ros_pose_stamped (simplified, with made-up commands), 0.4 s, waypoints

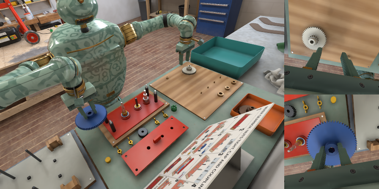R 406 -191 161, 0 0 -100, 0 -100 0, 30. L 385 434 111, -1 0 -100, 0 -100 0, 49. Base. Camera 878 -236 585, -63 41 -66, 63 77 -12
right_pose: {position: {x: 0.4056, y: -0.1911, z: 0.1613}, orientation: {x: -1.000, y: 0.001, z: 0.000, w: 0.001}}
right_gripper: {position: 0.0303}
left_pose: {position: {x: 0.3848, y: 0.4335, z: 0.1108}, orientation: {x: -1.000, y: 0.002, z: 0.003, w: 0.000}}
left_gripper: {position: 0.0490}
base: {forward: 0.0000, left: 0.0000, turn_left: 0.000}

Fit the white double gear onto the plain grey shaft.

right_pose: {position: {x: 0.4056, y: -0.1912, z: 0.1618}, orientation: {x: -1.000, y: 0.001, z: -0.001, w: 0.001}}
right_gripper: {position: 0.0207}
left_pose: {position: {x: 0.3819, y: 0.4909, z: 0.0819}, orientation: {x: -1.000, y: 0.002, z: 0.001, w: 0.000}}
left_gripper: {position: 0.0525}
base: {forward: 0.0001, left: -0.0002, turn_left: 0.000}
